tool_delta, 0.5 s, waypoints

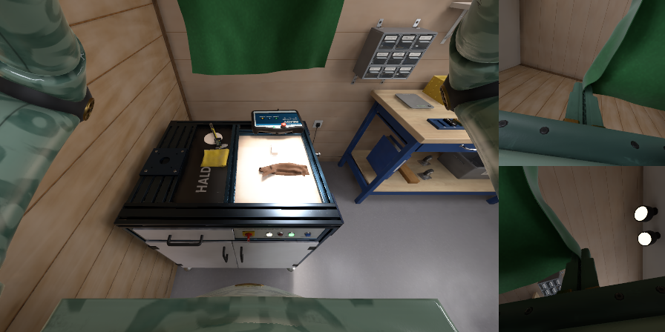R 103 -96 312, -1 -15 99, 0 -99 -15, 2. L -101 -96 315, 0 -14 99, 0 99 14, 2. Base. Head 0 49. Camera 1532, 0 75 66, 100 0 0

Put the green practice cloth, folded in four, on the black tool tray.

R500489499500500500502 L500511499500500500502 B500500500 E500500
